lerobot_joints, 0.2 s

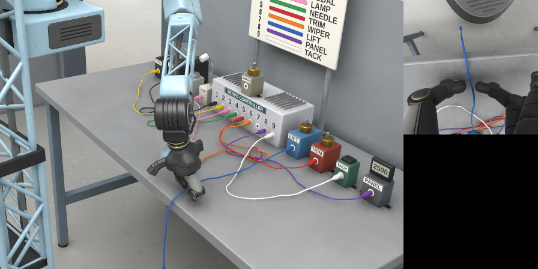R joints -7 98 -39 130 -37 -75 -38, 363 -225 14, 29 6 -95, 23 96 13, 17, tips 0 -21 158, 30 125 157, 0 19 160, -30 123 159. Torso joints 799. Camera -596 -1159 866, 65 61 -45, 70 -72 4
{"j1.pos": -7.2, "j2.pos": 97.9, "j3.pos": -39.0, "j4.pos": 129.8, "j5.pos": -37.3, "j6.pos": -75.2, "j7.pos": -37.5, "grip.pos": 11, "thumb_x.pos": 0.0, "thumb_y.pos": -21.4, "thumb_z.pos": 158.1, "index_x.pos": 30.3, "index_y.pos": 124.5, "index_z.pos": 156.8, "middle_x.pos": 0.0, "middle_y.pos": 18.9, "middle_z.pos": 160.0, "ring_x.pos": -30.3, "ring_y.pos": 122.7, "ring_z.pos": 158.8, "t1.pos": 798.9}

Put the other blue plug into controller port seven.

{"j1.pos": -7.1, "j2.pos": 98.7, "j3.pos": -38.4, "j4.pos": 128.9, "j5.pos": -36.7, "j6.pos": -75.0, "j7.pos": -37.8, "grip.pos": 11, "thumb_x.pos": 0.0, "thumb_y.pos": -21.6, "thumb_z.pos": 157.7, "index_x.pos": 30.3, "index_y.pos": 123.7, "index_z.pos": 157.6, "middle_x.pos": 0.0, "middle_y.pos": 19.0, "middle_z.pos": 159.9, "ring_x.pos": -30.3, "ring_y.pos": 124.7, "ring_z.pos": 157.0, "t1.pos": 799.0}
